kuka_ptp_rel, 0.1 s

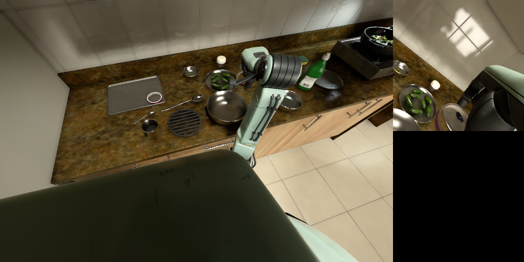R joints -55 37 131 15 -110 -13, 352 505 1133, 22 33 -92, 16 92 37, 38, tips 19 16 149, 19 94 150, 8 53 80, -13 50 71. Torso joints 560. Base. Head 76 58. Camera 47 67 1526, 13 51 -85, 97 -24 0

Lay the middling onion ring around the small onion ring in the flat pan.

PTP_REL {A1 0.40, A2 0.29, A3 0.02, A4 -0.15, A5 -0.20, A6 -0.05}
GRIP(23.7)
